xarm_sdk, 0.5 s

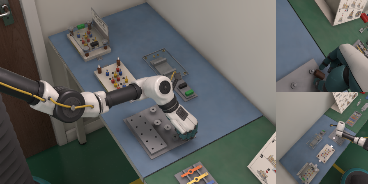R 435 -632 24, 0 0 -100, -2 -100 0, 11, tips 15 28 124, 15 65 126, 7 44 74, -10 40 66, -21 39 59. Base. Camera -352 -929 1145, 58 36 -74, 52 -85 -1
arm.set_servo_cartesian([435.1, -632.4, 24.0, -179.8, -0.1, -1.1])
arm.set_gripper_position(99)
arm.move_thumb(15.0, 28.3, 124.1)
arm.move_index(15.1, 65.4, 125.7)
arm.move_middle(6.5, 43.5, 73.9)
arm.move_ring(-9.9, 39.8, 65.8)
arm.move_little(-21.4, 38.9, 59.5)
base.move(0.0, 0.0, 0.0)

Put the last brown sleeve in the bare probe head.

arm.set_servo_cartesian([435.3, -632.7, 21.6, -180.2, -0.1, -0.7])
arm.set_gripper_position(100)
arm.move_thumb(14.8, 28.1, 124.1)
arm.move_index(14.9, 65.2, 125.7)
arm.move_middle(6.3, 43.7, 73.3)
arm.move_ring(-10.0, 39.7, 65.8)
arm.move_little(-21.2, 38.9, 59.5)
base.move(0.2, 0.0, 0.0)
